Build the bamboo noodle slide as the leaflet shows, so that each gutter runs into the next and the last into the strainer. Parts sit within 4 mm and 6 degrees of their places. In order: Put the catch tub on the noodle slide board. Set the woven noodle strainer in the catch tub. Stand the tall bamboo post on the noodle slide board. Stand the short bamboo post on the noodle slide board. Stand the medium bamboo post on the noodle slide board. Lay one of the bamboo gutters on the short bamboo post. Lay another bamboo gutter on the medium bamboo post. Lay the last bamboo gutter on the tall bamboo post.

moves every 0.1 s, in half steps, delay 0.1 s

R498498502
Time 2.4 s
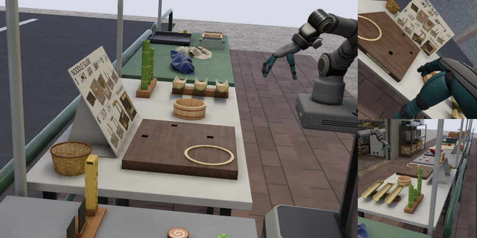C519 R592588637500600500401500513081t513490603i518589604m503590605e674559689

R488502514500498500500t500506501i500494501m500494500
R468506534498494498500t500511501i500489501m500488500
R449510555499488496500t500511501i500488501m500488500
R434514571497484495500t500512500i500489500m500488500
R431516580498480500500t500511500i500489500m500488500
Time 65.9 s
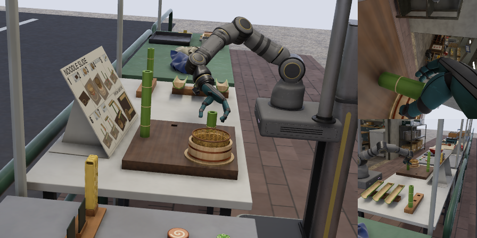C519 R536623619478570432596502471059t510502604i517574605m503572605e564563717

Rt501506500i501497500
hold
hold
hold
R507490526t501500500
R513480552500502500500
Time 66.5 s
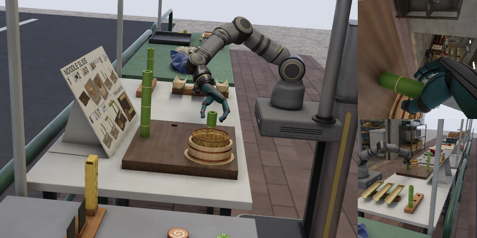C519 R536623619478570432596502471049t511509604i518570605m504570605e564563717

R510470586500506500500
R498464604500512500500e549450576
R468470610500526500500e552456573
R436478607500538500500e546468563
R410488597498548500500e534482550
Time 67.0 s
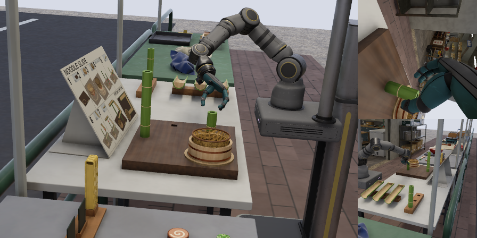C519 R534616639469570436591502458049t512509604i518570605m504570605e574554732

R396494592498552498500e524490540
R398498593500554498500e523494536
R403498598500554500500e525494534
R410498605500554500500
R417498611500554500500
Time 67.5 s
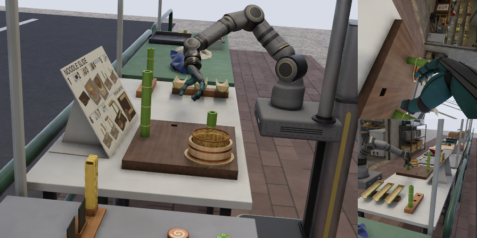C519 R514616658449570450571501430049t512509604i518570605m504570605e578553738

R424498615500554500500
R430498618500552500500
R435498623500552500500
R437498623500550500500
R440498626500550500500
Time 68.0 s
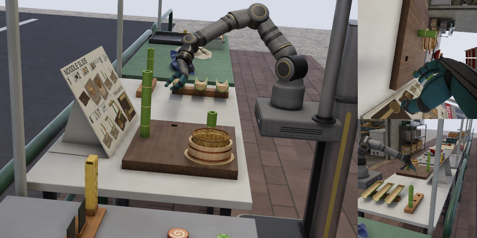C519 R499615684435570472539501408049t512509604i518570605m504570605e584551745

R444498625500550500500
R448498628500550500500
R450498628500550500500
R453498631500550500500
R457496632500548500500
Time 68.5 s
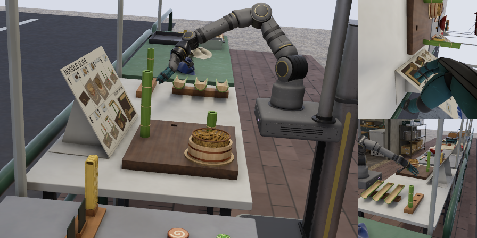C519 R488615712429571497504500400049t512509604i518570605m504570605e589551749

R465498634500548500500
R469496634500548500500
R475498636500550500500e509496504
R483498637500548500500e507496504
R491498637500548502500e509496504
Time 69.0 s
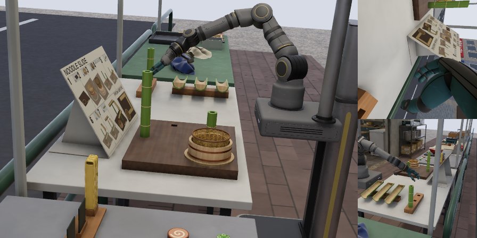C519 R481615744434571524465500406049t512509604i518570605m504570605e592551752

R501498637500546500500e510500508
R507498637500544500500e510500508
R511500637500544500500
R509502639500542500500
R504506636500540500500
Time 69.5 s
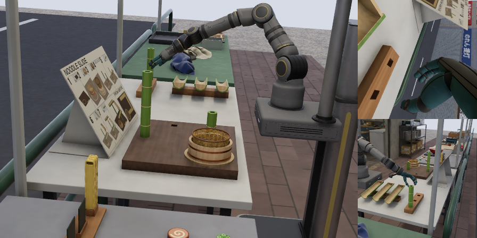C519 R483615771444571542439499420049t512509604i518570605m504570605e593551753

R493508619500532500500
R486510595502524500500
R487508559
hold
hold
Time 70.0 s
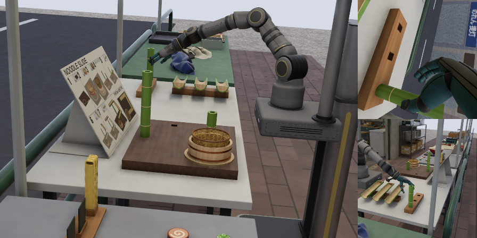C519 R482616793453571553425500434049t512509604i518570605m504570605e589556756

hold
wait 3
R498500498
hold
hold
hold
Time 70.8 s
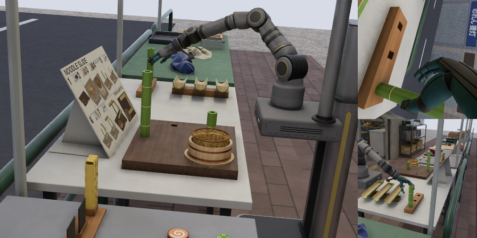C519 R482616793453571553425500434049t512509604i518570605m504570605e589556756

R490504510
R479508520
R469514530
R466516534
R470514533
R476512526
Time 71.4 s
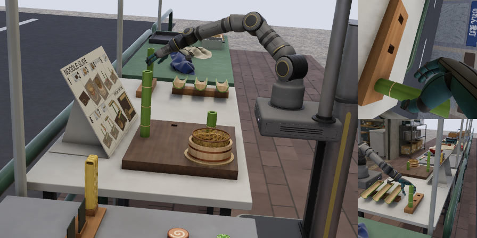C519 R478618797453571552425500433049t512509604i518570605m504570605e585561757

R486506517
hold
hold
hold
Rt502509500i500494500m500494500
Rt502512500i500488500m500488500
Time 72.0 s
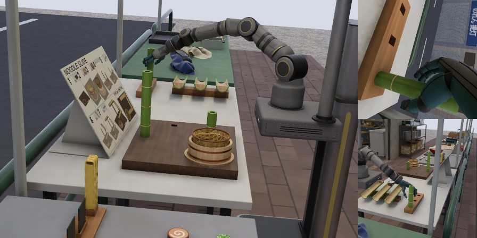C519 R475620801453571553425500434049t512509604i518570605m504570605e581567758

hold
hold
hold
Rt501504501i499496501m500496500
Rt501506501i499494501m500495500
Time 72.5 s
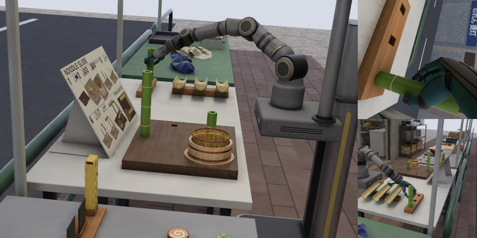C519 R475620801453571553425500434028t514518604i518560605m504559605e581566758

Rt501508500i499493500m500494499
Rt501510499i500492499m500494498
Rt501513497i500493497
Rt501515496i500496498m500495497
hold
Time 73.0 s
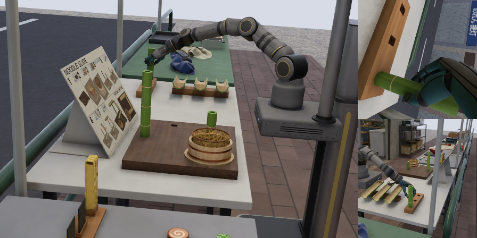C519 R475620801453571553425500434026t514519606i518557606m503557606e581566758

R498500500
R498498500
R498484500
R500466500
R500450500
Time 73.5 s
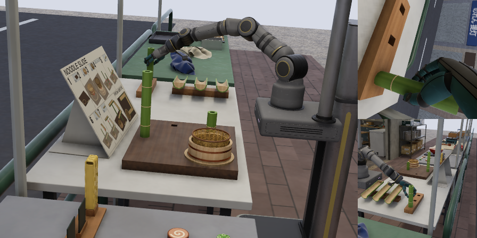C519 R475619801453571553425500434026t514520605i518559606m503559605e581566757

R500446498
R500462500
R500478500
hold
hold
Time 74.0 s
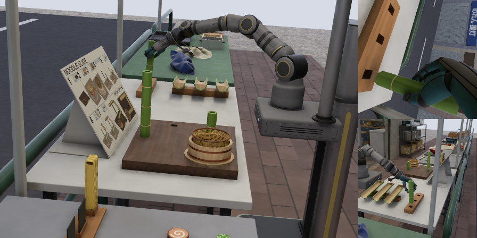C519 R475611801453571553425500433026t515520605i517559606m503558605e581564756

hold
R497480487500498500500
R494462470500492500500
R487454436500484500500
R484462404500476500500
R479476381500470498500
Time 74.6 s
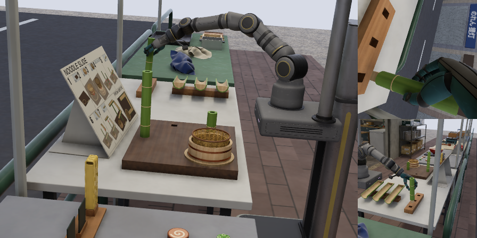C519 R474606797451571551428500431026t515520605i517559606m503558605e581561754

R476486372500466498500
R479494369500466498500
R482500367500464500500
R490500367500464500500
R496500366500464500500
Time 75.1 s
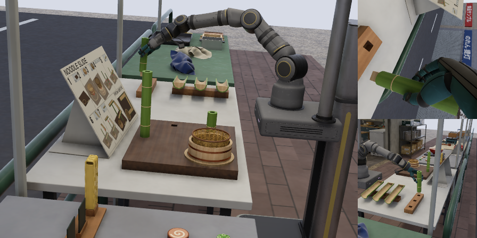C519 R468603767440571537448501415026t515520605i517559606m503558605e581556748

R504500366500464498500
R510500367500464498500e500482473
R514500368500464498500
R518500367500462500500
R522500368500462500500
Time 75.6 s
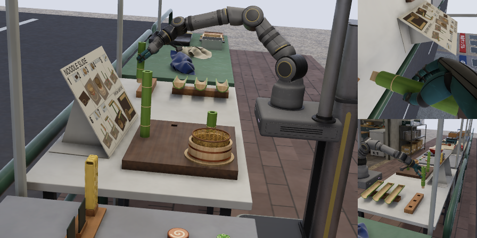C519 R468604738433571521472502404026t515520605i517559606m503558605e581553743

R526500369500462500500
R528500369500462500500
R532500372500464500500
R534500372500464500500
R536500373500462498500
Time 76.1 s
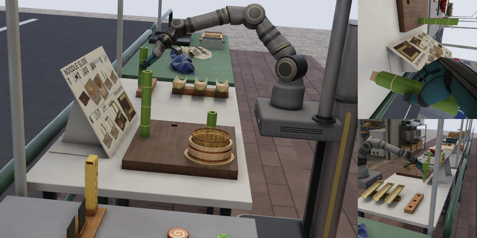C519 R473604712430571504497502400026t515520605i517559606m503558605e581551740

R540500373500462498500
R543500374500462498500
R547500375500462500500
R551500378502460500500
R556500381502460500500
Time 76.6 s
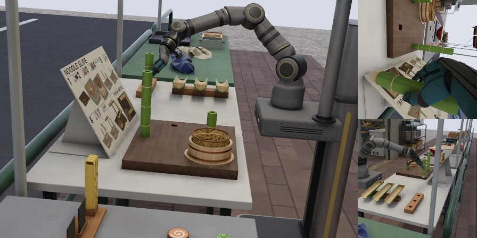C519 R481604684432572485524502403026t515520605i517559606m503558605e578551735

R564500385500460500500
R571500388500460500500
R576502394500462500500
R579508398500462500500
R576516406500464500500
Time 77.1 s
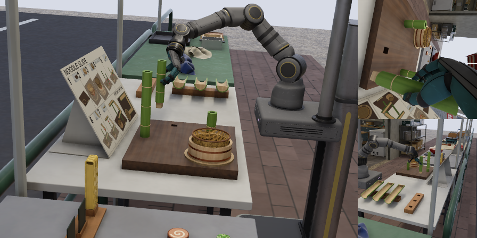C519 R496605656439572465553504415026t515520605i517559606m503558605e576551728

R559530425500470500500
R542538448500480500500
R522530474500490500500
R510516490
R504504499500498500500
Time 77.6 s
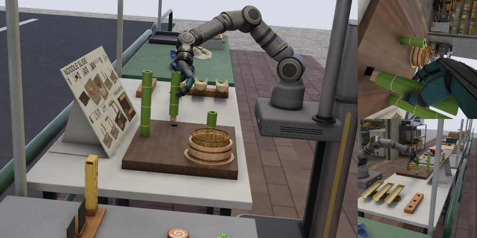C519 R506610642446572456567504425026t515520605i517559606m503558605e573553726

hold
R500498502
hold
R499502504
R501504504502500498500
R503508505e502496492
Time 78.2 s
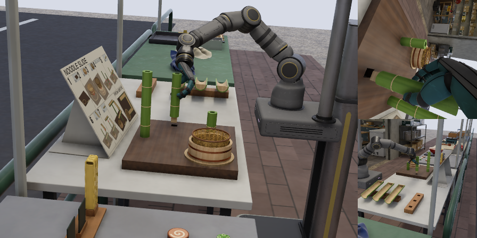C519 R506611642446572455567504426026t515520605i517559606m503558605e572553726

R502510502
R502510502
R500510502
R502508502
R500508502
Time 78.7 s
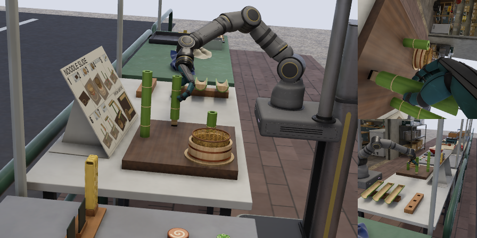C519 R506614643447572456567504426026t515520605i517559606m503558605e572553725

R500510502
R500510502
hold
hold
hold
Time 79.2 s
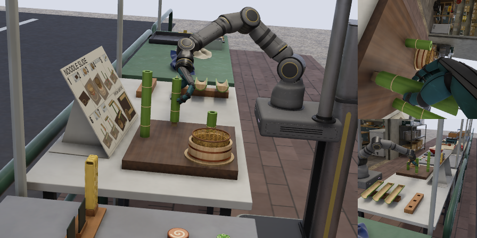C519 R506616643447572456567504426026t515520605i517559606m503558605e572554725

hold
hold
hold
R502498502
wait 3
R500510502
R500520502
R500526502
R500522502
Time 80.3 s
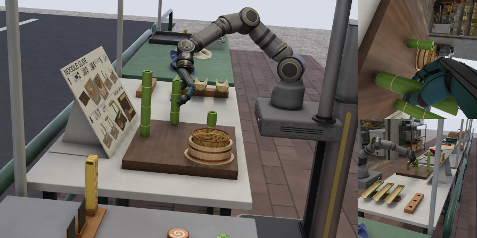C519 R506618643447572456567504426026t515520605i517559606m503558605e571554725

hold
hold
hold
Rt498493500i500507500m500507500
Rt496482499i500516500m500514500
Rt496480498i499516499m500514499
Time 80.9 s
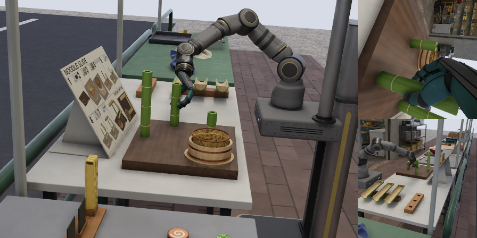C519 R506620643447572456567504426030t514519605i517562606m503561605e570556726

Rt497486499i500512499m500513499
R502500500t499496499i500501499m500503500
Rt500504500i501496500m500498500
Rt500506501m500496501
R500498502i500496501
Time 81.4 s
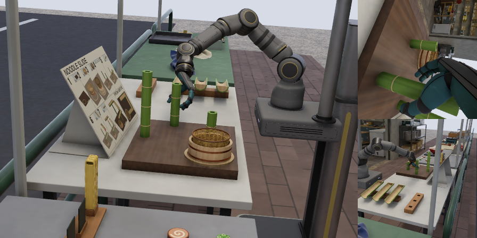C519 R507620643447572456567504426055t511505604i518572605m503572605e570556726

Ri500498500
Rt500502500i500499500
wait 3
R519490518t502496500i500503500m500503500
R535480538t502491500i500509500m500508500
R551470568502506498500t502488500i500512500m500511500
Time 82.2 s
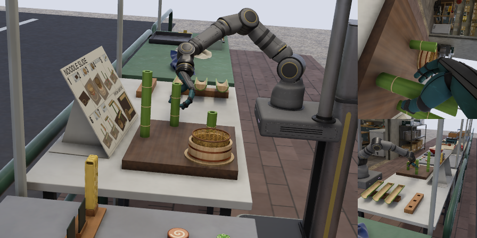C519 R508619644447572456567504426051t512508605i518571605m503572605e571555726

R549466588503514497500
R524472607506530491500t500494500
R491482619509546486500
R461492623510560482500
R447496624509566479500
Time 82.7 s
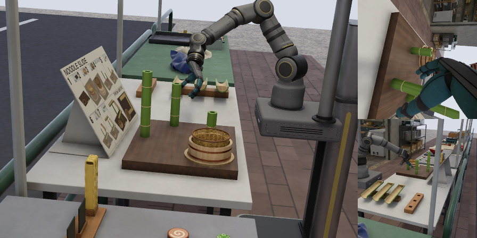C519 R513614664443577469552504415073t513496605i518582605m503582605e586544734

R444496625507570479500
R450496628505572478500
R458498630503574478500
R466498632501576478500
R473498633497576477500
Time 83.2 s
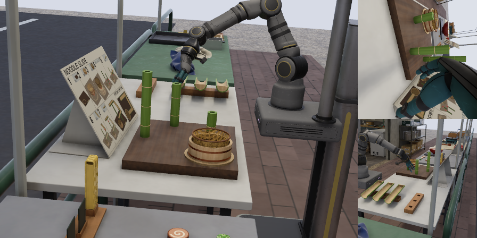C519 R504614692449586501503503400073t513496605i518582605m503582605e593540733

R479498637495576476500
R487498638493576476500
R491498639491576478500
R494498640488578479500
R496498640486578481500
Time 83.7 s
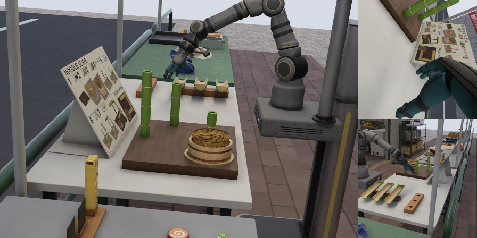C519 R501614722471594519450502414073t513496605i518582605m503582605e597538731

R500498641483578482500
R505500640481580486500
R513500640478582487500
R519500641478582489500
R527504639475582493500
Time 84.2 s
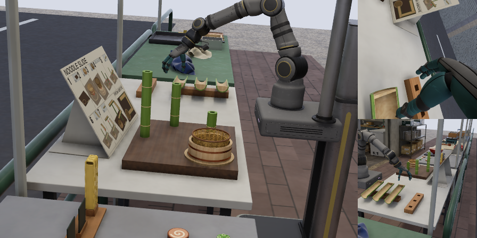C519 R504614752493599515410500456073t513496605i518582605m503582605e597538733

R533512634477580495500
R530528609480568498500
R522540578486550499500
R511536543492528500500
hold
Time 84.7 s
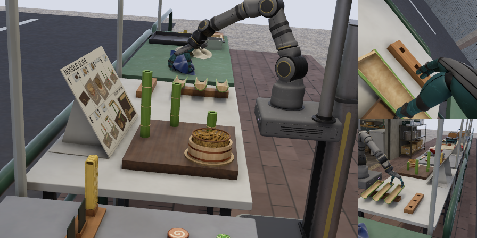C519 R510620775500600500400500506073t513496605i518582605m503582605e596540738

hold
hold
hold
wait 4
R500514498
R503528497
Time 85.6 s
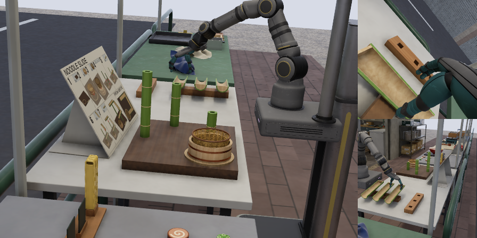C519 R510620776500600500400500507073t513496605i518582605m503582605e596540738

R502542498
R502546500
R500542500
R500534498
R500520500
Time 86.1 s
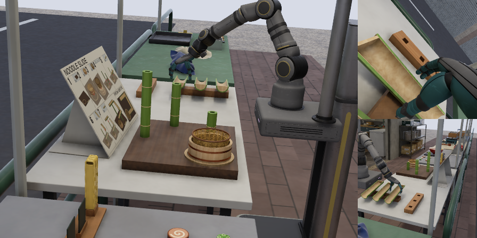C519 R511629776500600500400500507073t513496605i518582605m503582605e595542741

hold
hold
hold
Rt501506500i500494500m501494500
Rt502513500i500489500m501488500
hold
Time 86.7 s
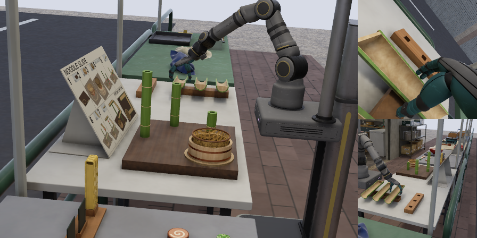C519 R511631776500600500400500507067t513499605i518579605m503579605e594543742

Ri500493500m500493500
hold
Rt501505500m499497500
Rt501507499i500497500m499496499
Rt501509499i500496500m499495499
